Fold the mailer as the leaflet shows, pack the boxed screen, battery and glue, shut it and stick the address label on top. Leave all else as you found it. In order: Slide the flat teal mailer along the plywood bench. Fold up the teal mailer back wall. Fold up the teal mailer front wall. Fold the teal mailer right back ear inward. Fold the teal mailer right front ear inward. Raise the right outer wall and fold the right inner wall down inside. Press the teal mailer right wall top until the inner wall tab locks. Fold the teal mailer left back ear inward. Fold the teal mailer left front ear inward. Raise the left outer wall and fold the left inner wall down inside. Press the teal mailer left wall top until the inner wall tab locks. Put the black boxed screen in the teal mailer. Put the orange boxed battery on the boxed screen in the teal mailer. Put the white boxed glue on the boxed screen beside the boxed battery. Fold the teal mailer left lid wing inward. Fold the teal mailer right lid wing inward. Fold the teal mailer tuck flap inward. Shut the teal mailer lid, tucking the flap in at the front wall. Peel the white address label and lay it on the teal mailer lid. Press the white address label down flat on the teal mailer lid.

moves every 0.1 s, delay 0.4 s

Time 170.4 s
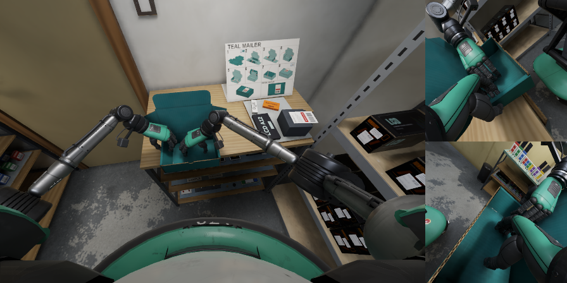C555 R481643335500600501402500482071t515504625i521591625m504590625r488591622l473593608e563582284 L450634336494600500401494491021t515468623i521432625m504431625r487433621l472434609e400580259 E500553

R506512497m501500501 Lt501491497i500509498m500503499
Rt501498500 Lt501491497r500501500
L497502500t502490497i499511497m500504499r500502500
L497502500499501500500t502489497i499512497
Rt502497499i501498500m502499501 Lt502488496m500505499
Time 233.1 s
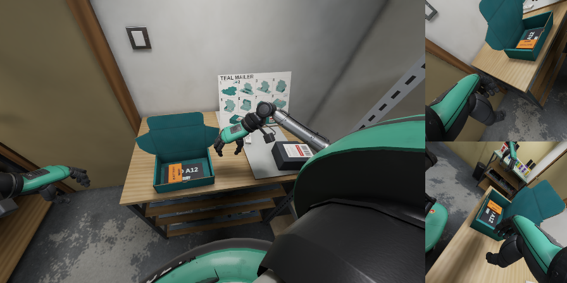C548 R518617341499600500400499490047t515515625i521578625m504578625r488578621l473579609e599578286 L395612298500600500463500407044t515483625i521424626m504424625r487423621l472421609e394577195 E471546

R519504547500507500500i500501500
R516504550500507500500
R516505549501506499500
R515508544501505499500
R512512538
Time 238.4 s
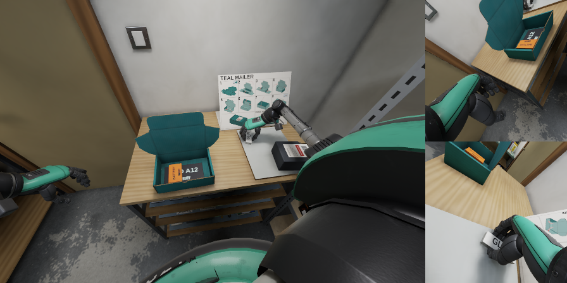C548 R551643386500600500400500510026t516525624i521566625m504566625r488565622l473563609e579577307 L395612298500600500463500407044t515483625i522424626m504424625r487423621l472421609e394577195 E471546

R500488500t499513497m500496499
R500483500
R500478500
R500476499
R501483500
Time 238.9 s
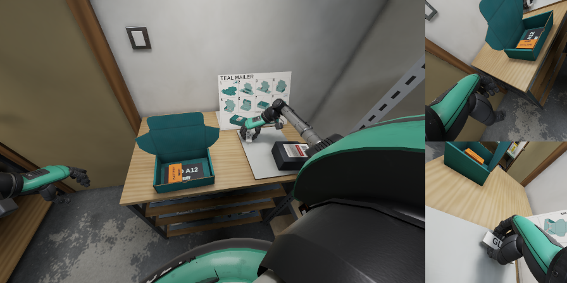C548 R551641386500600500400500510025t516526624i521566625m504566625r487565622l473562609e580576307 L395612298500600499463500407044t515483625i521424626m504424625r487423621l472421609e394577194 E471546

hold
R500499500
hold
hold
R497480491500497500500
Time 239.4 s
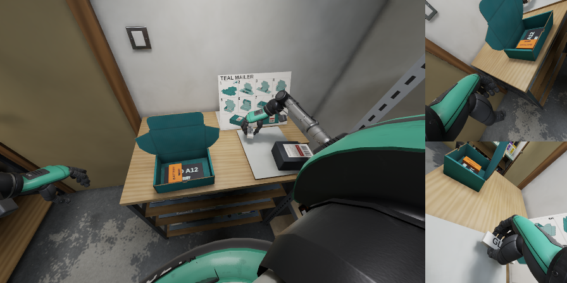C548 R551632386500600500400500510025t516526624i521566625m504566626r487565622l473562609e584575306 L395612298500600500463500407044t515483625i522424626m504424625r487423621l472421609e394577195 E471546

R493464480500494500500
R488470465500494499500
R483488453499495500500t498513497
R481497447499496500500
R481499447499497500500
R481499447499497501500
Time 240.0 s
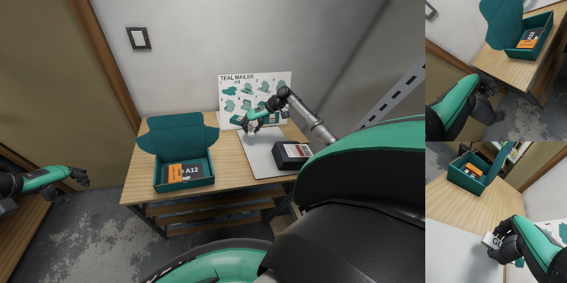C548 R549624382500600500400500506025t516526624i521566625m504566626r487565622l473562609e588574303 L395612298500600499463500407044t515483625i521424626m504424625r487423621l472421609e394577194 E471546

R479499449499497501500
R471500458499496500500
R462500468499495500500
R454501476499495500500
R450502481500495501500
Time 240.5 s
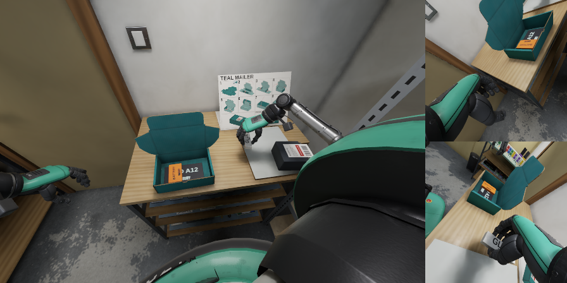C548 R541621359501600500400501499025t515526624i521566625m504566626r487565622l473562609e601575286 L395612298500600500463500407044t515483625i522424626m504424625r487423621l472421609e394577195 E471546

R448502483500495501500
R448501483500495501500
R448501483500495500500
R448503484500495500500
R448508490500496501500
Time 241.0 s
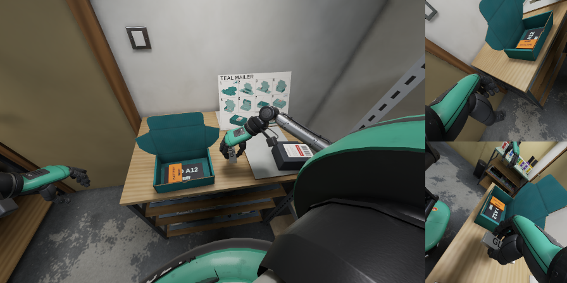C548 R522621340501600500400501491025t515526624i521566625m504566626r487565622l473562609e599578285 L395612298500600500463500407044t515483625i522424626m504424625r487423621l472421609e394577195 E471546

R451514495500497501500
R469524498500498501500t498513497i499494499r501496499
R489533500
R500534501
R502528500
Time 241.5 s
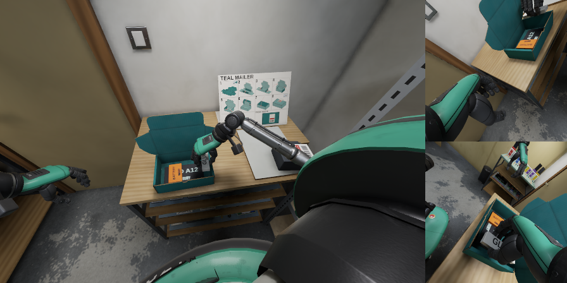C548 R492624331501600500402501482025t515526624i521566625m504566626r487565622l473562609e583587293 L395612298500600500463500407044t515483625i521424626m504424625r487423621l472421609e394577195 E471546

R501519500
R500511500t499510498i500496499m500497499r500498499
R500505500t499503500i500499500m500499500r500499500
Rt500499500i500501500m500501500r500501500l500501500
Rt500499500i500502500m500502500r500502500l500502500
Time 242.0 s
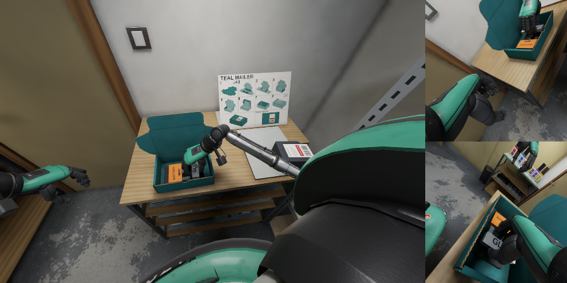C548 R484637331500600499402500480025t515525624i521566625m504566626r488565622l473562609e575592292 L395612298500600500463500407044t515483625i521424626m504424625r487423621l472421609e394577195 E471546

Rt500499500i500502500m500502500r500502500l500503500
Rt500498500i500503500m500503500r500503500l500503500
Rt500496500i500504500m500506500r500506500l500506500
Ri500504500m500505500r500506500l500510500
hold
hold
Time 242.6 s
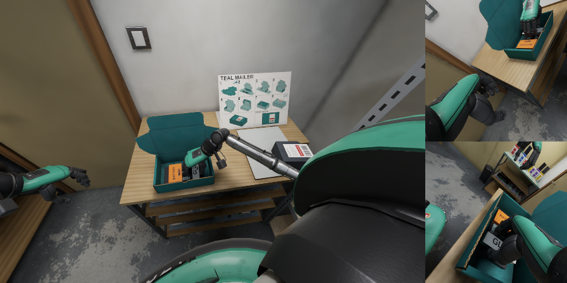C548 R484642331500600500402500480029t515523625i521568626m504567626r488566622l473564609e575592291 L395612298500600500463500407044t515483625i522424626m504424625r487423621l472421609e394577195 E471546

Rt500500499
hold
Rt500501500
hold
hold
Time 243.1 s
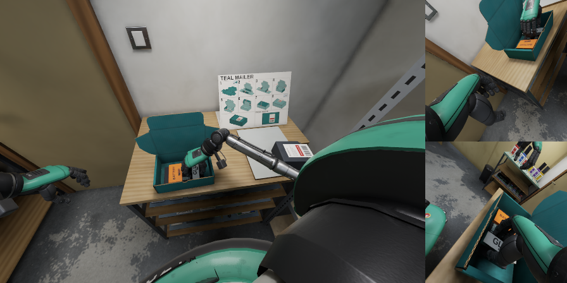C548 R484642331500600500402500480037t515520624i521572626m504573626r488573622l473575609e575592291 L395612298500600500463500407044t515483625i522424626m504424625r487423621l472421609e394577195 E471546

Rt500501500
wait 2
R500492500 L508498508500495494500
R499485500t500497500i500502500m500502500r500503500l500503500 L515496517499490488500
R495482501t500492500i500508500m500508500r500508500l500508500 L519496521499488486500
R489484502500500499500t500487500i500513500m500513500r500512500l500513500 L519496521499487486500
R476488504t500485500i500515500m500514500r500514500l499514499 L519497520499487485500
R466494507500500499500 L518497519499488485500
R474504509l500503499 L518497519499488486500
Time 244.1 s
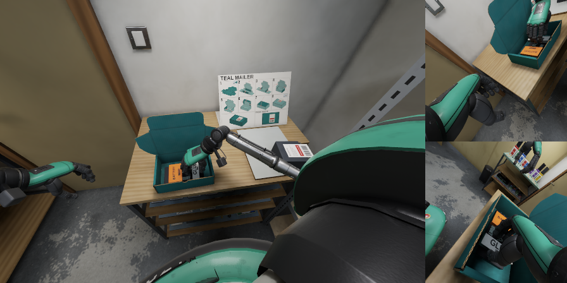C548 R483638331500600500402500480038t515520624i521574626m504574626r488574622l473576610e575592292 L399611303511599499472502404044t515483625i521424626m504424625r487423621l472421609e395579198 E471546

R488512511 L518497519499488486500
R498515507 L520498519499488486500
R501513502501500500500 L520497518499487486500
R501508500 L519498518499487486500
Rm500501500 L517499520499488486500
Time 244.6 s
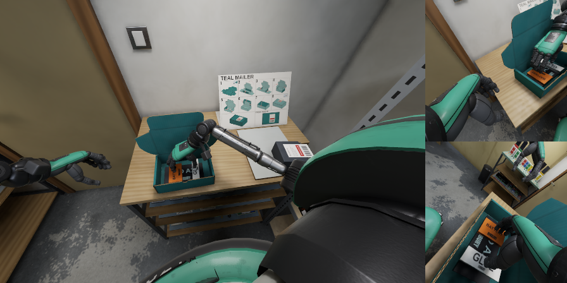C548 R472635334502600500402502480069t515504624i521589626m504589626r488589622l472591609e565592297 L409609312535594502493505400044t515483625i521424626m504424625r487423621l472421609e400585206 E471546

L509501531500492490500
R502506500t500501500 L501502543500496495500
L496503551
Rt500502500m501502500 L493503554
L492503555
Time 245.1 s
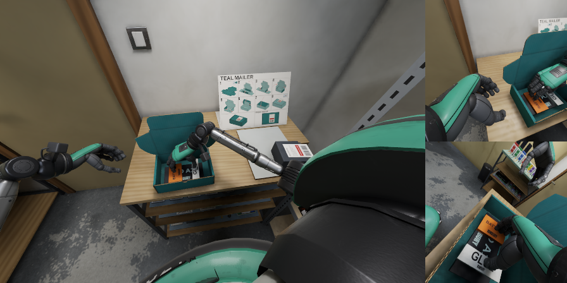C548 R471638336502600501402502480071t515503624i521590626m504589625r488590622l473591609e562593298 L421608325559580511518500402044t515483625i522424626m504424625r487423621l472421609e406590213 E471546

L494502552
L509501536
Rt499502501i500499500 L523501519
Rm500501501 L527501509
L522500505
